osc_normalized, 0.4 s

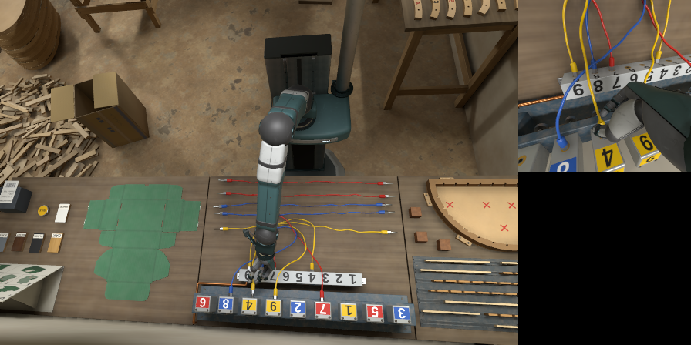R 687 -164 151, 72 -57 -39, 0 57 -82, 9, tips 15 29 124, 15 65 126, 7 43 71. Base. Camera 755 30 1388, -37 -14 -92, -5 99 -14

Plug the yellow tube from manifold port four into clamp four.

[0.000, 0.000, -0.007, 0.000, 0.000, 0.000, 1.00, 0.006, 0.041, 0.000, 0.008, -0.059, 0.007, 0.000, 0.005, 0.020, 0.000, 0.000, 0.000]
